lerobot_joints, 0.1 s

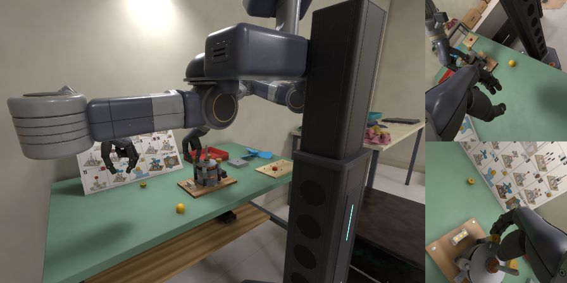R joints -4 100 -101 105 65 -78 91, 352 103 111, -9 -8 -99, 92 38 -11, 14, tips 18 32 124, 23 60 124, 7 63 125, -9 41 58, -21 40 53. L joints 88 89 -86 89 125 -104 -104, 320 386 152, 1 0 -100, 35 94 0, 26, tips 15 -26 124, 24 -68 125, 6 -68 125, -10 -40 66, -22 -39 59. Torso joints 526. Base. Camera -311 503 388, 77 -58 -26, -60 -80 -2
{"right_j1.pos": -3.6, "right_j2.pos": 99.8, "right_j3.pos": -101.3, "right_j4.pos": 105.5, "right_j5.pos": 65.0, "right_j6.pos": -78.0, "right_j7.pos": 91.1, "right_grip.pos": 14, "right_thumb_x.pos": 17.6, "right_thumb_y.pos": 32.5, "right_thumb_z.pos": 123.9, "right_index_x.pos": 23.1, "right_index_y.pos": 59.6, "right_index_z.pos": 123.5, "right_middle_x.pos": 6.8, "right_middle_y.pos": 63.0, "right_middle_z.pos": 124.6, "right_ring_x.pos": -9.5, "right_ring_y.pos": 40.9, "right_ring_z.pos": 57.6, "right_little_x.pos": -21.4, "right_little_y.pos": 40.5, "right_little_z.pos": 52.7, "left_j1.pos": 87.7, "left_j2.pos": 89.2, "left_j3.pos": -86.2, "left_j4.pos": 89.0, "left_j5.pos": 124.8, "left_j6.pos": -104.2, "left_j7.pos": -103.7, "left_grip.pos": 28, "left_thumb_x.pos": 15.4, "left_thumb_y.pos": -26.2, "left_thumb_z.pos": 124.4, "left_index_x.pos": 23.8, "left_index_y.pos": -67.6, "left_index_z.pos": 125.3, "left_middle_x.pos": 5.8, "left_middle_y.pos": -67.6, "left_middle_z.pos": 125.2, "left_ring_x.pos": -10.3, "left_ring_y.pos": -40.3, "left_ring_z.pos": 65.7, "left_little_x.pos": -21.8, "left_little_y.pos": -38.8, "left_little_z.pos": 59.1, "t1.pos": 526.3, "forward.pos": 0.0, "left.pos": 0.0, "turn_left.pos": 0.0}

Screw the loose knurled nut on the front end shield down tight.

{"right_j1.pos": -8.0, "right_j2.pos": 99.6, "right_j3.pos": -101.3, "right_j4.pos": 101.8, "right_j5.pos": 68.0, "right_j6.pos": -86.9, "right_j7.pos": 104.7, "right_grip.pos": 0, "right_thumb_x.pos": 19.6, "right_thumb_y.pos": 73.5, "right_thumb_z.pos": 101.8, "right_index_x.pos": 20.7, "right_index_y.pos": 44.0, "right_index_z.pos": 116.7, "right_middle_x.pos": 5.1, "right_middle_y.pos": 42.6, "right_middle_z.pos": 114.5, "right_ring_x.pos": -10.5, "right_ring_y.pos": 41.8, "right_ring_z.pos": 55.8, "right_little_x.pos": -21.4, "right_little_y.pos": 41.4, "right_little_z.pos": 50.9, "left_j1.pos": 87.7, "left_j2.pos": 89.2, "left_j3.pos": -86.3, "left_j4.pos": 89.1, "left_j5.pos": 124.7, "left_j6.pos": -104.0, "left_j7.pos": -103.6, "left_grip.pos": 28, "left_thumb_x.pos": 15.7, "left_thumb_y.pos": -25.8, "left_thumb_z.pos": 124.4, "left_index_x.pos": 23.8, "left_index_y.pos": -67.5, "left_index_z.pos": 125.3, "left_middle_x.pos": 5.5, "left_middle_y.pos": -67.5, "left_middle_z.pos": 125.2, "left_ring_x.pos": -10.3, "left_ring_y.pos": -40.2, "left_ring_z.pos": 65.6, "left_little_x.pos": -21.5, "left_little_y.pos": -38.8, "left_little_z.pos": 59.2, "t1.pos": 527.5, "forward.pos": 0.0, "left.pos": -0.1, "turn_left.pos": 0.0}
